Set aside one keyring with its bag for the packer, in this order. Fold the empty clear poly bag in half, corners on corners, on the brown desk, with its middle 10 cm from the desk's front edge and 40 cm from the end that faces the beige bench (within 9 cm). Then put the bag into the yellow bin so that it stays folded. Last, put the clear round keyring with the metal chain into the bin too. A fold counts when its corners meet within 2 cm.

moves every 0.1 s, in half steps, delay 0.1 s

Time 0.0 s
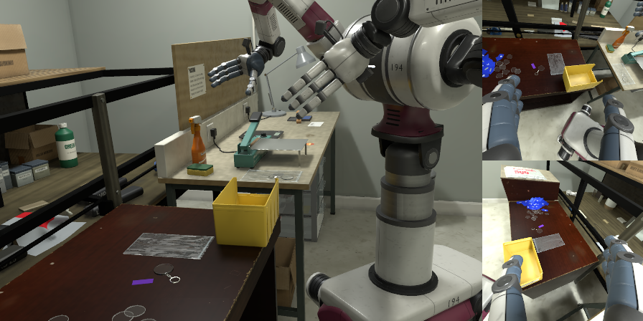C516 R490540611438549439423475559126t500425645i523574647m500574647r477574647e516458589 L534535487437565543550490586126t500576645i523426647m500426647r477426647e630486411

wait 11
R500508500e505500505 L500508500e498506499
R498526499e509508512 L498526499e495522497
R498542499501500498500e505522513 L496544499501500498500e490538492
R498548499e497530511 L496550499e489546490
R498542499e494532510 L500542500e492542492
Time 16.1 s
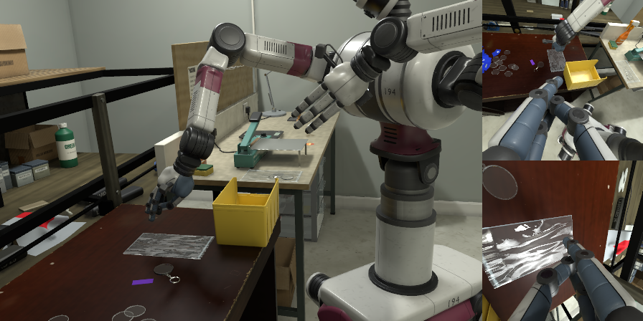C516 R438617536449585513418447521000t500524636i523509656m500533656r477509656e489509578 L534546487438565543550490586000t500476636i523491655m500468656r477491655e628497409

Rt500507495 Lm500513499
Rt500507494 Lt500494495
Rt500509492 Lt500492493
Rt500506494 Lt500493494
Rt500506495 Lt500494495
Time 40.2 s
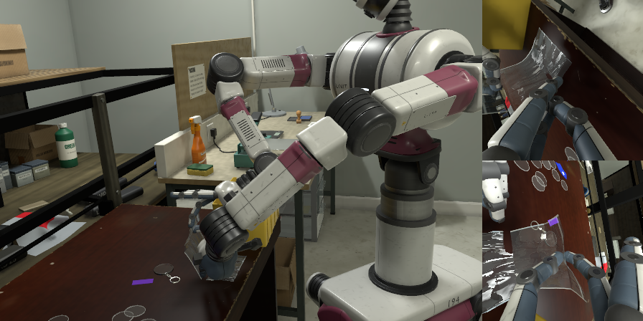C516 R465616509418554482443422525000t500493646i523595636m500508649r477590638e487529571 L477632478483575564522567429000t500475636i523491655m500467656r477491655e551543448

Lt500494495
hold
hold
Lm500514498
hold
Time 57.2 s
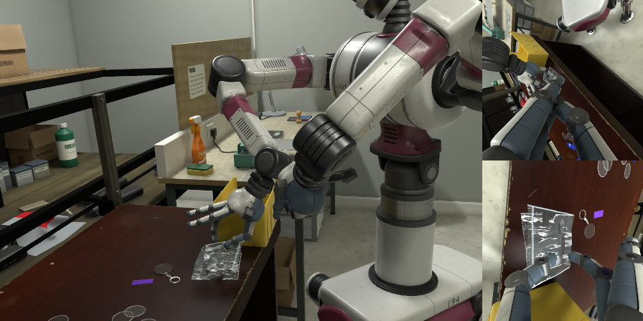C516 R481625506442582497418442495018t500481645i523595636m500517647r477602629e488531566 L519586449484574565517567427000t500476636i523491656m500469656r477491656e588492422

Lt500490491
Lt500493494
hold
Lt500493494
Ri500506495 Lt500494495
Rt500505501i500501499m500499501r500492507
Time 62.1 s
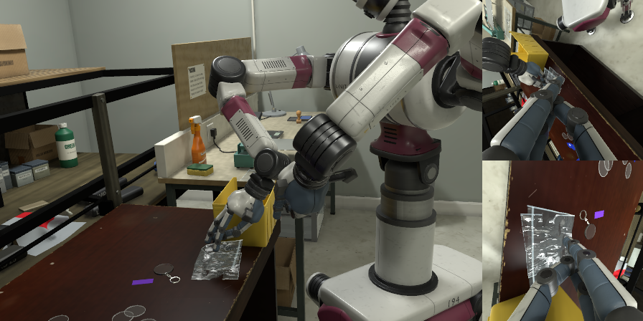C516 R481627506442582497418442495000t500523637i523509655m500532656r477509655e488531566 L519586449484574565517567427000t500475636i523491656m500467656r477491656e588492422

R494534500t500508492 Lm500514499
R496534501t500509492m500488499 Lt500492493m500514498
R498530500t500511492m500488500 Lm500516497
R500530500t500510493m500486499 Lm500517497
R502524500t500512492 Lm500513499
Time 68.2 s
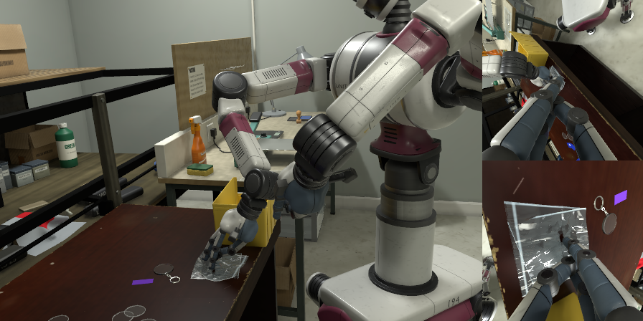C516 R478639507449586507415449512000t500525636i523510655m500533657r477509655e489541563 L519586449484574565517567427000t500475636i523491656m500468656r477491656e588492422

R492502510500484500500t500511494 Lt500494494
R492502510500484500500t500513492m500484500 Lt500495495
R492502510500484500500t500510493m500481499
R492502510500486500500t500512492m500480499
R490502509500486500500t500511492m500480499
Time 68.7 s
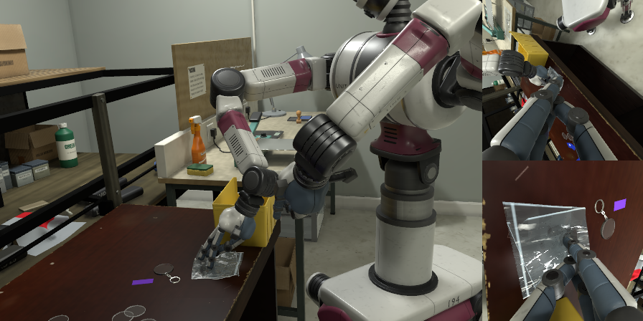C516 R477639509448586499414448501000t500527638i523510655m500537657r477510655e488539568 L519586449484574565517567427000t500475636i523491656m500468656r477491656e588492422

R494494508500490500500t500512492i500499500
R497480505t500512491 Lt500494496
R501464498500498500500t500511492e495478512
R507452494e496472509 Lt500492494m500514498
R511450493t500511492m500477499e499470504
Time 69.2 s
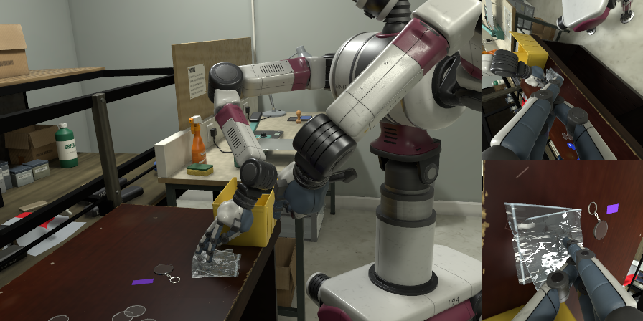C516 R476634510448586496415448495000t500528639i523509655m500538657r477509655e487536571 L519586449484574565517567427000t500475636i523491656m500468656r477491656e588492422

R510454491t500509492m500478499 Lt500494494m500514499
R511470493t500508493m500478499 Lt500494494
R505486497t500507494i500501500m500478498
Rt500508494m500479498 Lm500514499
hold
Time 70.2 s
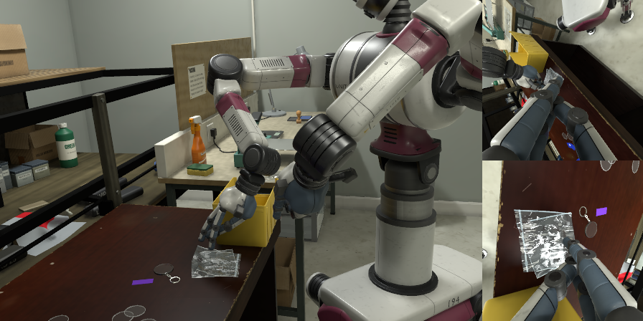C516 R478626508448586496415448495000t500528638i523510655m500537657r477509655e487530572 L519586449484574565517567427000t500475636i523491656m500467656r477491656e588492422

Rt500508491m500483500 Lt500494496
Rt500507492m500482499 Lt500493495
Rt500507493m500484499
Rt500507493 Lt500495495m500514499
Rt500507493m500486499
Rm500486498
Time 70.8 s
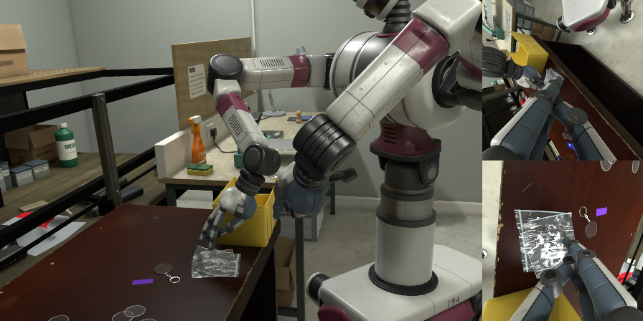C516 R478626508448586496415448495000t500526637i523510655m500535657r477509655e487530572 L519586449484574565517567427000t500474636i523491656m500467656r477491656e588492422

Rt500507494m500487498 Lt500495495m500514500
Rt500506493m500486498
Rm500488499
Rm500488500 Lm500514499
Lt500492493
Rt500506493 Lt500492494m500517497
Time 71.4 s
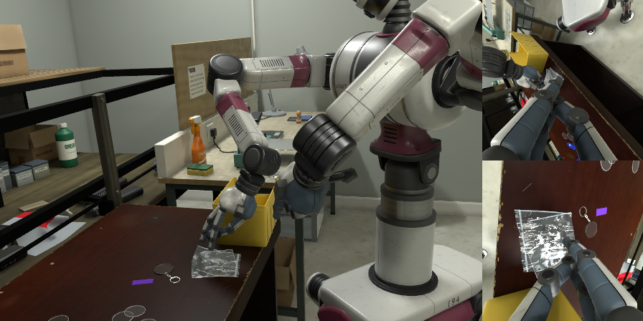C516 R478626508448586496415448495000t500525636i523510655m500533656r477509655e487530572 L519586449484574565517567427000t500476636i523491656m500467657r477491656e588492422

Rm500486499 Lm500514498
Rt500507494m500488499 Lm500514498
Rt500508493m500489499 Lt500492493m500513499
Rt500506495 Lt500495495m500514499
hold
Rt500507494 Lt500495496
Rt500508494
Rt500506495 Lm500514498
Rt500506495 Lt500492494
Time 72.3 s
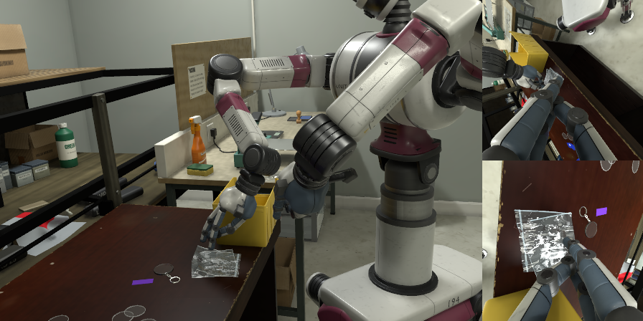C516 R478626508448586496415448495000t500525636i523510655m500533656r477509655e487530572 L519586449484574565517567427000t500475636i523491656m500468656r477491656e588492422

Rt500508493 Lt500494495m500514499
Rt500506495 Lt500495495
hold
Rt500507494 Lm500514499
Rt500506495
Rt500506494
Rm500486499
Rt500502497i500507501m500491500r500507501
Rt500479511i500533501m500508501r500533502
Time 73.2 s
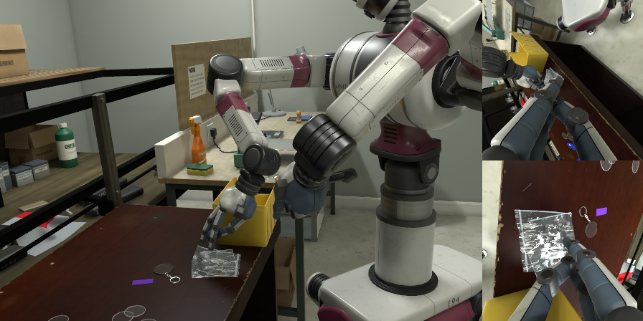C516 R478626508448586496415448495000t500524636i523510656m500532656r477509655e487530572 L519586449484574565517567427000t500475636i523491656m500467656r477491656e588492422

Rt500446519i500566491m500531496r500566491 Lt500494496m500514498
Rt500415512i500573481m500544490r500573481
Rt500416499i500558476m500537489r500557475
Rt500442491r500535479 Lt500494494m500513499
Rt500467489m500507497 Lt500495495
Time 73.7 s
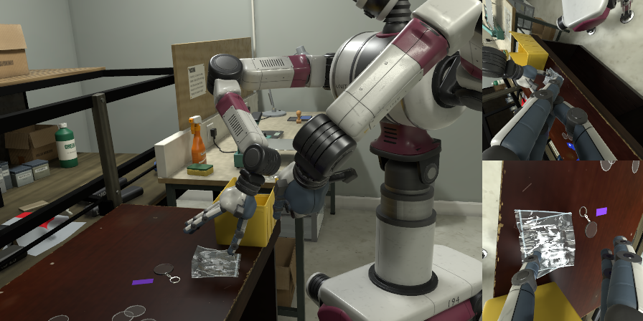C516 R478626508448586496415448495099t500454655i523584643m500571650r477581645e487530572 L519586449484574565517567427000t500475636i523491656m500468656r477491656e588492422

Rt500485494i500510492m500501499 Lt500495495m500514500
Rt500494497m500498500 Lt500495495
Rr500505496
Ri500501499 Lm500514499
Rm500499500 Lm500514498
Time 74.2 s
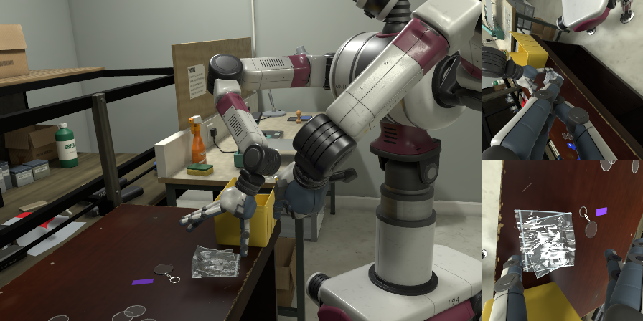C516 R478626508448586496415448495126t500423645i523603629m500576647r477595635e487530572 L519586449484574565517567427000t500476636i523491656m500467657r477491656e588492422

R498500500501500498500t500505500m500494500r500507494 Lt500494495m500517497
R497500505507498494500t500513500m500487500 Lt500493494m500513498
R494500508510496491500 Lt500492494m500513499
R492502510512494491500t500509499m500490499 Lt500493494
R493502512514494490500t500508499m500489499 Lt500494494
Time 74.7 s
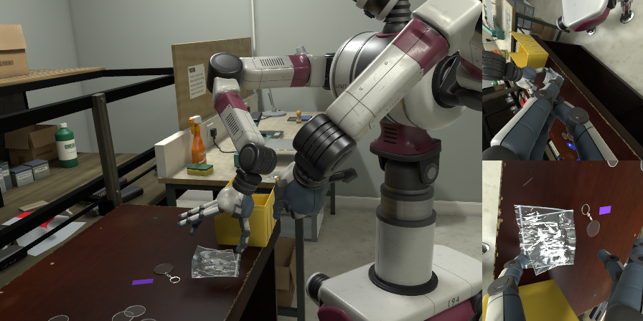C516 R477626509452588500412453491110t500435645i523603629m500563647r477602630e487529572 L519586449484574565517567427000t500475636i523491656m500468656r477491656e588492422

R493502512514494490500t500507500m500489500 Lt500493493
R494500510514494488500t500507500m500488500 Lt500491492m500514499
R492500510514494488500t500507500m500487500 Lt500493495
R492502510514494488500t500507500m500488500 Lt500494495
R493502512514494490500t500508500m500495500
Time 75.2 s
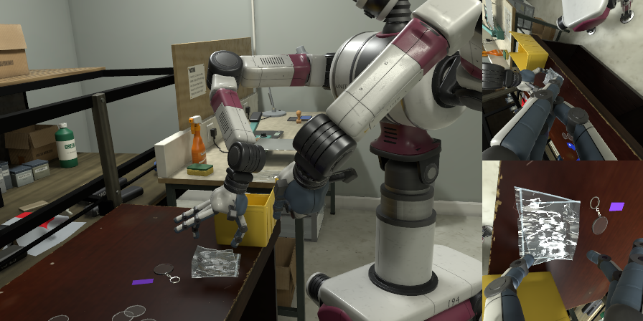C516 R476626513461592509409463481083t500444645i523603629m500545646r477603629e487527572 L519586449484574565517567427000t500475636i523491656m500467656r477491656e588492422

R495502512514494490500t500509500m500495500 Lt500493494
R493502512514494488500t500509500m500496500 Lm500514498
R492502510514494488500t500510499 Lt500491492
R492502510514494490500t500509499 Lt500493495
R495502512512494491500t500500499i500498502m500494500r500499501 Lt500493495
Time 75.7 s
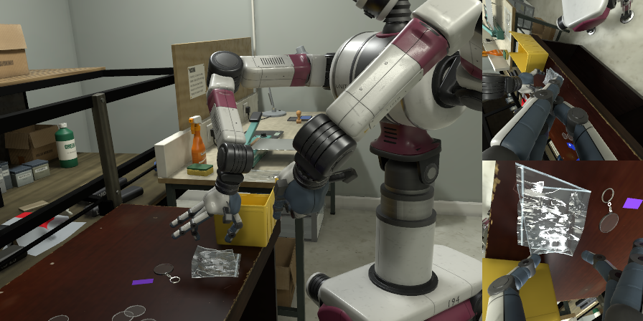C516 R474627516470593518407475471064t500456645i523603629m500538647r477603629e487528571 L519586449484575565517567427000t500474635i523491656m500467656r477491656e588492422

R497506511509496494500t500502500i500500499m500499500r500500499 Lt500495497
R499510511505498497500t500503500i500499500m500497500r500499500 Lt500495496
R500512508t500505500i500498502m500496499r500498502 Lt500494494
R501512506502500500500t500503500i500502498m500502500r500502498 Lt500495495m500514499
R501510506
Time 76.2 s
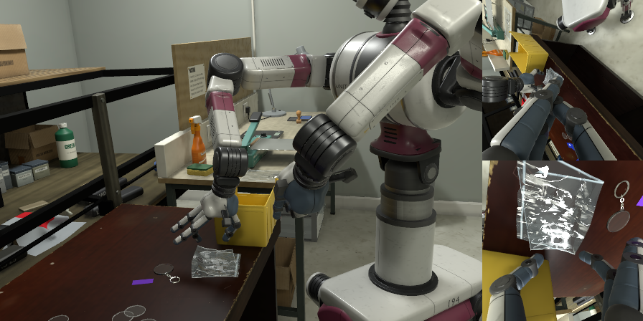C516 R473629518473593523407481467055t500461645i523599633m500533646r477599633e487529570 L519586449484574565517567427000t500474636i523491656m500467656r477491656e588492422

R502510508i500504496r500504496 Lm500514500
R502512508 Lt500495495
R501512506r500503498
R501508504 Lm500515499
R500502502r500504497 Lm500518497
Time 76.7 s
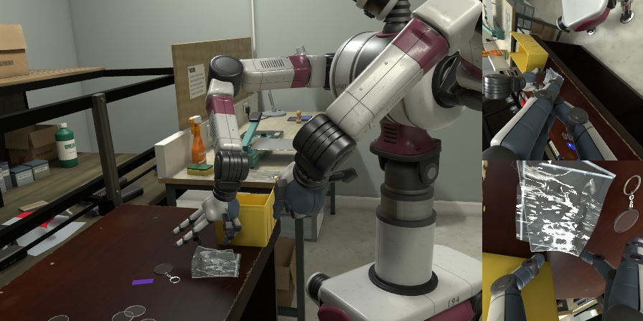C516 R474632520473593524407481467058t500461645i523599632m500537647r477600632e487531571 L519586449484574565517567427000t500475636i523491656m500467656r477491656e588492422

Rr500502498 Lt500494495m500514498
Lm500514498
Rr500501499 Lt500493494m500513499
hold
Rr500503497
Lt500493494
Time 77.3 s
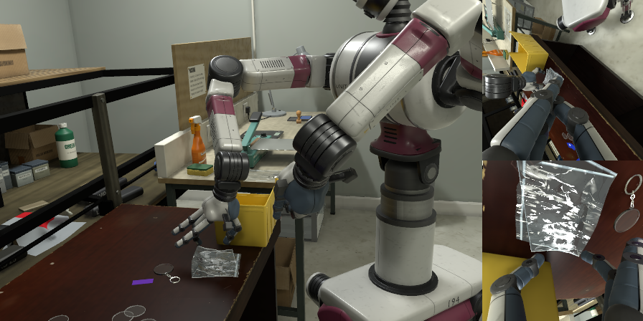C516 R474632520473593524407481467058t500461645i523599632m500537647r477601631e487531571 L519586449484574565517567427000t500475636i523491656m500467656r477491656e588492422

hold
Rr500503497
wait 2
Lt500493495
hold
Lt500493494m500514498
Lt500493495
hold
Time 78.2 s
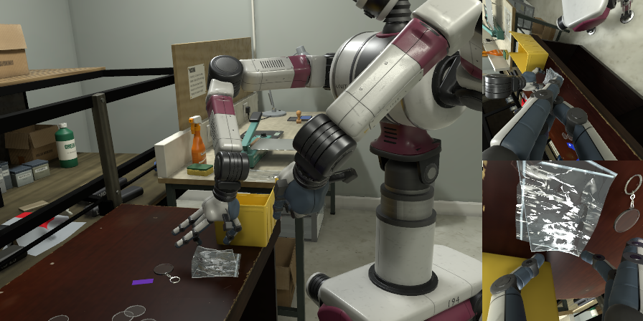C516 R474632520473593524407481467058t500461645i523599632m500537647r477600631e487531571 L519586449484574565517567427000t500474636i523491656m500467656r477491656e588492422

Lt500494495
Lm500514499
Lt500494494
Lm500515500
R500504500t500501500m500498500r500502498 Lm500515500
R502514501500496500500t500503500i500501499m500494499r500500499
R504522501498494500500t500501500i500504497m500499500r500502498 Lt500494494m500515499
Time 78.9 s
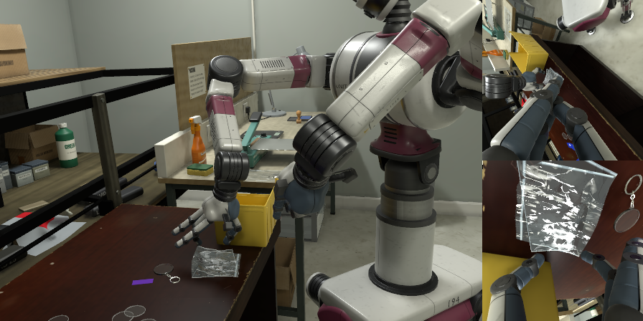C516 R474632520473593524407481467058t500461645i523599632m500537647r477600631e487531571 L519586449484574565517567427000t500474636i523491656m500466656r477491656e588492422

R502522501499496502500t500501500r500504496 Lm500515498
R502520501r500504496 Lm500518497
R500518500500498500500 Lm500514498
R498516500t500498500m500502500r500504496 Lt500493495
R496512499501502498500m500502500r500504496
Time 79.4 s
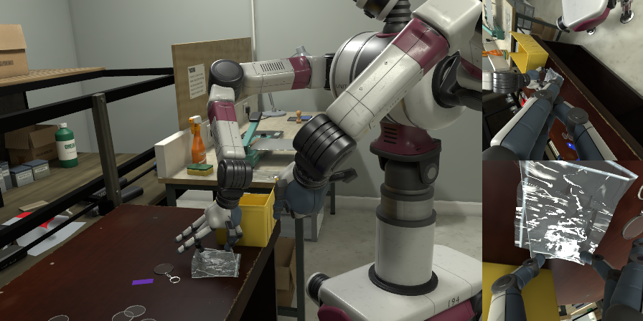C516 R475637520472593522409481464055t500462645i523602629m500535646r477598633e487534570 L519586449484574565517567427000t500475636i523491656m500468656r477491656e588492422

R494512500501504496500t500495501m500505500 Lt500494495m500514499
R491512498502504493500t500494501m500504500 Lt500494493
R491512498502504493500t500492501m500505500r500504496 Lt500494494m500514500
R491512498502506493500t500492501
R492512500500504494500t500490501m500505500 Lm500514499
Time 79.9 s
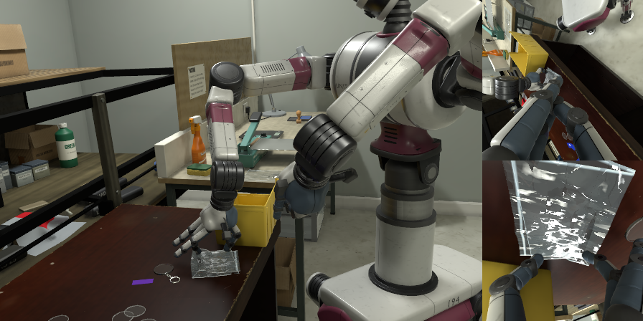C516 R474638520477594525407487466062t500460644i523603629m500540646r477598633e487536569 L519586449484574565517567427000t500475636i523491656m500467656r477491656e588492422

R494512500500504494500t500490501 Lm500518497
R494512500503504495500t500489500m500505500r500504496 Lt500493494m500515498
R494512500503504495500t500489500 Lt500494495
R496512499t500489500
R500510500500502500500t500490500 Lt500493495
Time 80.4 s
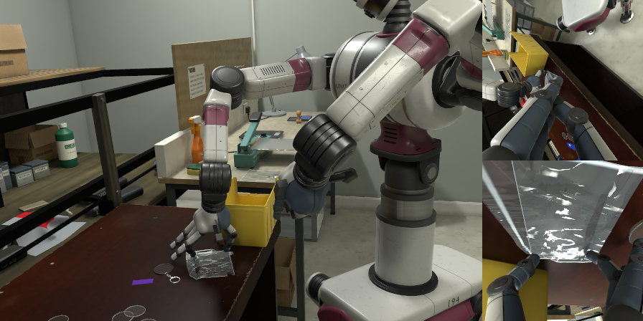C516 R471639520487595528405496470076t500452645i523603629m500546647r477598633e488538568 L519586449484574565517567427000t500475636i523491656m500468656r477491656e588492422

Rr500504496 Lt500493494
R502510501499500502500m500501500 Lt500495495
Lt500494494m500514499
Rt500496499 Lt500495495
hold
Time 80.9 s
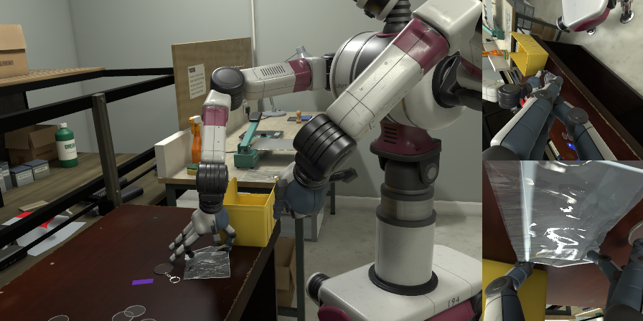C516 R471639520488595528405497470082t500448645i523603629m500547646r477597634e488539568 L519586449484574565517567427000t500475636i523491656m500467656r477491656e588492422

Rt500497500r500504497
Rt500498500
Rt500499500 Lt500494496
Rr500504496
Rt500500501 Lt500492494
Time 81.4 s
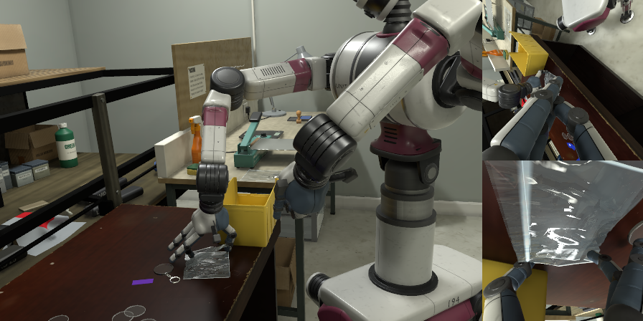C516 R471639520488595528405497470082t500448644i523603629m500547646r477599632e488539568 L519586449484574565517567427000t500475636i523491656m500468656r477491656e588492422

R502508501r500504497 Lt500491492
Rt500501501r500503498 Lt500493495
Rr500503497 Lm500514498
Rt500501501
Rt500502501r500502498 Lt500495495
Rm500500501 Lt500494494m500514499
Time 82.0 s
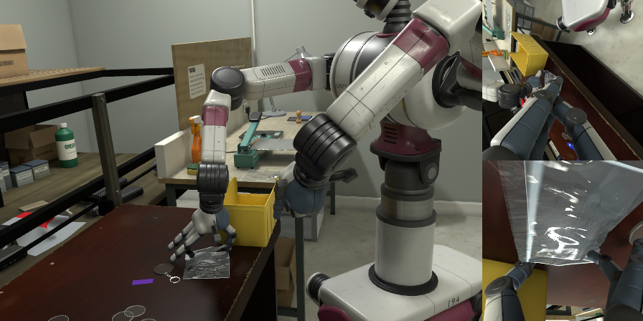C516 R471639520488595528405497470081t500449645i523603629m500548646r477601631e488539568 L519586449484574565517567427000t500474636i523491656m500467656r477491656e588492422

hold
Rt500502500
Rt500503500i500499501m500497500r500501499
Rt500504500i500496503m500495500r500499501 Lm500515499
Ri500495504r500497502
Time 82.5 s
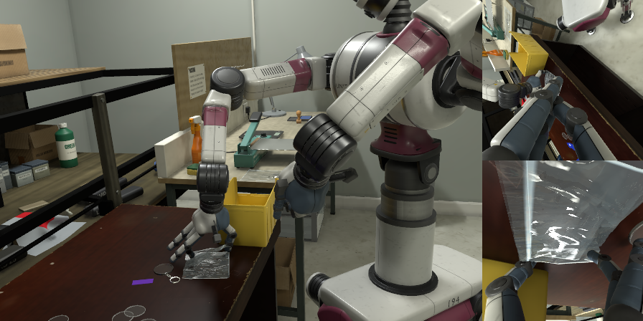C516 R471639520488595528405497470081t500449645i523603629m500548647r477601631e488539568 L519586449484574565517567427000t500474636i523491656m500466656r477491656e588492422

Rt500505500i500494505m500496499r500497502
Ri500494505 Lt500494495
Ri500496503r500496503
Rt500505500i500499501m500499500r500497502
Rt500501500i500508493m500506500r500506495 Lt500494495
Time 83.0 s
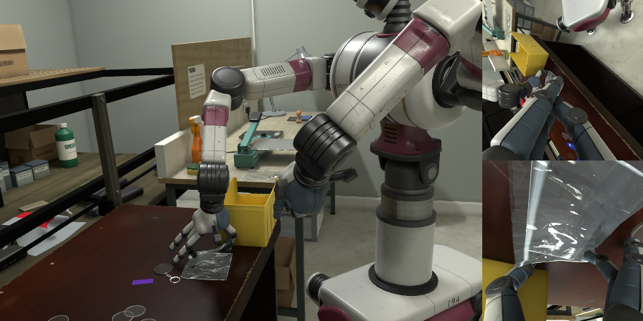C516 R471639520488595529405497470074t500450645i523594636m500542646r477596635e488539568 L519586449484574565517567427000t500474636i523491656m500467656r477491656e588492422

Rm500507500 Lm500515498
Rm500507500
Rt500502501
Rm500501500 Lm500514499
Rm500499500
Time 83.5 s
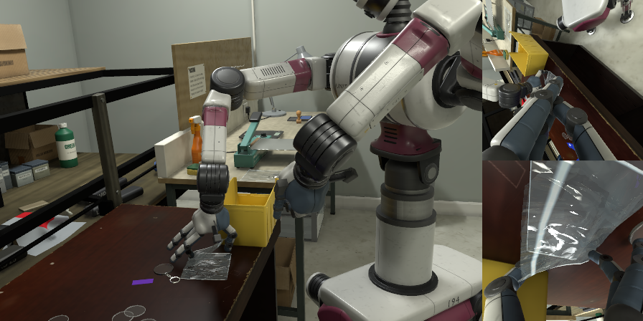C516 R471639520488595528405497470082t500450644i523602629m500549646r477602629e488539568 L519586449484574565517567427000t500474636i523491656m500467655r477491656e588492422

Rt500503501m500498500 Lt500494494
Lm500514500
hold
Rt500504501 Lm500515499
hold
R500506502 Lt500493495m500515498
R499496502 Lt500493494
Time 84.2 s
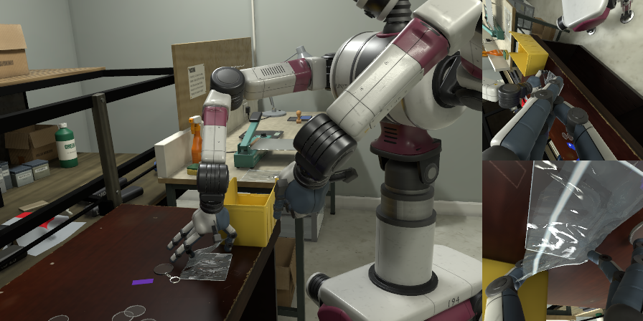C516 R471639520488595529405497470080t500450645i523602629m500548646r477602629e488539568 L519586449484574565517567427000t500475636i523491656m500467656r477491656e588492422

R498484500t500504500 Lt500494496
R500470498t500502500 Lt500494495
R499460496t500499499 Lt500495496
R500450494 Lt500495495m500514499
R499444488495504503500
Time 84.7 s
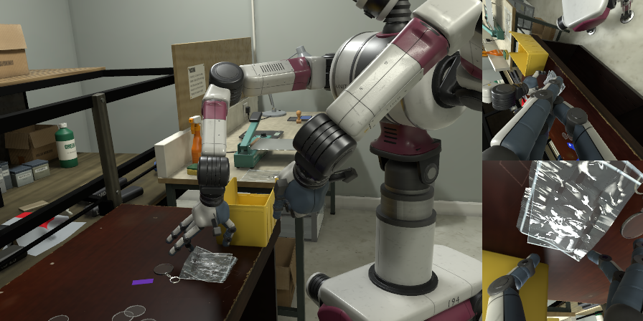C516 R471633520486595528405495470077t500453645i523602629m500548646r477602629e487535569 L519586449484574565517567427000t500475636i523491656m500467656r477491656e588492422

R504452483486508510500t500498500
R509464477479514514500t500499500
R510474475475516517500
R510478475474516519500
R510480475474516519500e496486517
